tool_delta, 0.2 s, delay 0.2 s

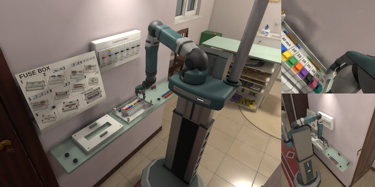R 21 841 1207, 12 99 9, -75 3 67, 38, tips 15 10 125, 15 83 125, 6 44 71. Base. Camera 936, 1 56 83, 100 -3 0

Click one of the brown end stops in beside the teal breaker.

R536502483499503496504t500497500i500503500m500500503 B500500500
